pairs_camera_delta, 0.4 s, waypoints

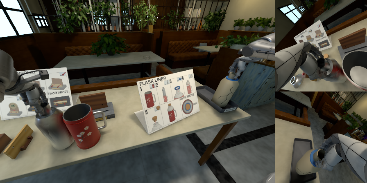R 620 -106 664, 0 83 55, 35 -52 78, 36, tips 14 24 134, 26 75 135, 7 76 136, -11 47 60. L -380 64 412, 0 84 55, 60 44 -67, 50, tips 13 -18 134, 26 -84 136, 7 -84 135, -11 -43 72. Base. Camera 520, 0 -84 -55

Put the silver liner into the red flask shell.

R: position x=+0 y=+1 z=+0 grip=+4 thumb thumb_x=+0 thumb_y=-2 thumb_z=-1 index index_x=+0 index_y=+1 index_z=+0 middle middle_x=+0 middle_y=+3 middle_z=+0 ring ring_x=+0 ring_y=+0 ring_z=+0 | L: position x=+0 y=+0 z=+0 rotation rx=-0.1 ry=-0.2 rz=-0.3 grip=-13 thumb thumb_x=+1 thumb_y=-3 thumb_z=+0 index index_x=+0 index_y=+7 index_z=+0 middle middle_x=+0 middle_y=+9 middle_z=+0 ring ring_x=+0 ring_y=+0 ring_z=+0 | base forward=+0 left=+0 turn_left=+0.0
